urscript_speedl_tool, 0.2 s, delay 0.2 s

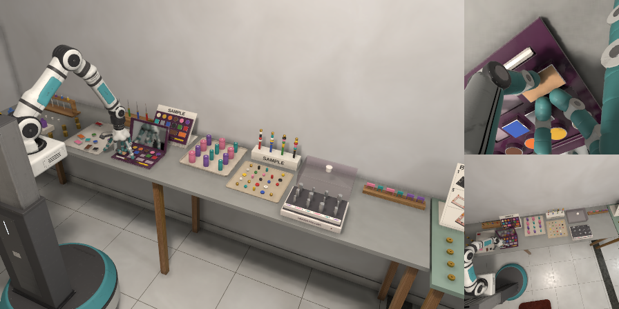R -578 1189 1815, 0 100 -1, 39 1 92, 18, tips 0 -16 145, 97 -31 142, 9 15 146, -9 15 146, -89 -29 145. Base. Camera 1219, 2 55 84, 100 -4 0

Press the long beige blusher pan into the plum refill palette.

speedl(in_tool([0.009, -0.006, -0.054, 0.00, 0.00, 0.00]), a=5)
rq_move(197)
set_thumb([0.000, -0.030, 0.007])
set_index([0.023, -0.005, -0.017])
set_middle([0.010, 0.019, 0.004])
set_ring([-0.017, 0.023, 0.007])
set_little([-0.033, -0.013, -0.025])
set_base([0.000, 0.000, 0.00])
